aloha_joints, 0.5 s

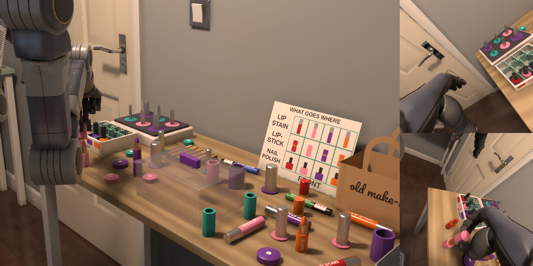R joints -28 5 -19 113 4 -81 -3, 328 74 120, 1 0 -100, 64 77 1, 17, tips 15 30 124, 24 61 125, 6 62 125, -10 42 56, -22 41 51. L joints 28 17 18 119 22 -107 -35, 382 379 192, 0 0 -100, -100 0 0, 96, tips 15 12 123, 21 -106 124, 4 -106 125, -13 -107 122, -28 -104 102. Torso joints 648. Base. Camera -341 -1016 539, 68 65 -33, 70 -72 2
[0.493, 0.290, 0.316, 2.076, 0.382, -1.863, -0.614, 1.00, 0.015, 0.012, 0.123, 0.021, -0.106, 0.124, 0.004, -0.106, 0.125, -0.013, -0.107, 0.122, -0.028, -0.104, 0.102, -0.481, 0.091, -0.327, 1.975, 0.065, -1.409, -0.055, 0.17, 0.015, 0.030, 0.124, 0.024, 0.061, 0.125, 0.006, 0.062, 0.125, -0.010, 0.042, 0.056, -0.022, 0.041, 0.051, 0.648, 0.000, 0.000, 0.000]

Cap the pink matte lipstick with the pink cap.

[0.493, 0.290, 0.316, 2.076, 0.382, -1.863, -0.614, 1.00, 0.015, 0.012, 0.123, 0.021, -0.106, 0.124, 0.004, -0.106, 0.125, -0.013, -0.107, 0.122, -0.028, -0.104, 0.102, -0.466, 0.017, -0.318, 1.898, 0.062, -1.263, -0.097, 0.02, 0.016, 0.041, 0.121, 0.023, 0.055, 0.124, 0.006, 0.056, 0.123, -0.010, 0.042, 0.057, -0.021, 0.041, 0.052, 0.648, 0.000, 0.000, 0.000]
